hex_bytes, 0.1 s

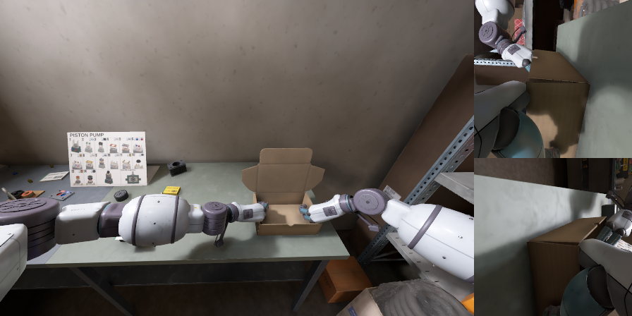R 323 585 482, -5 67 75, -94 22 -26, 5, tips 20 43 152, 30 73 153, 6 65 156. L 83 579 485, 20 58 79, -98 17 12, 10, tips 18 -46 150, 29 -78 153, 6 -75 156. Base. Head 0 33. Camera 622, 0 54 84, 100 0 0

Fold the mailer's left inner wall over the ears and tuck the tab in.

800800800800800800FFF8008008008008008008008008007D37F97E0800800800FFF800800800800800800800800800800800800800800
